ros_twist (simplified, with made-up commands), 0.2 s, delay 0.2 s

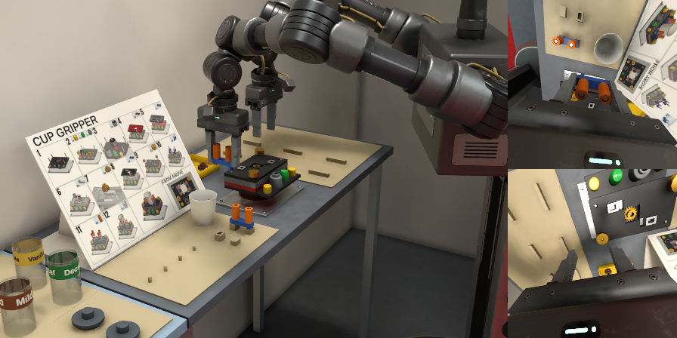R 520 -115 145, 0 0 -100, 49 87 0, 59. L 604 113 149, 0 0 -100, 88 -47 0, 55. Base. Camera 455 1579 728, 5 -92 -38, -100 -5 0

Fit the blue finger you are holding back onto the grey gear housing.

right_twist: {linear: {x: -0.095, y: -0.205, z: 0.029}, angular: {x: 0.00, y: 0.00, z: 0.00}}
right_gripper: {position: 0.080}
left_twist: {linear: {x: -0.106, y: -0.198, z: -0.002}, angular: {x: 0.00, y: 0.00, z: 0.00}}
left_gripper: {position: 0.049}
cmd_vel: {linear: {x: 0.000, y: 0.000}, angular: {z: 0.00}}
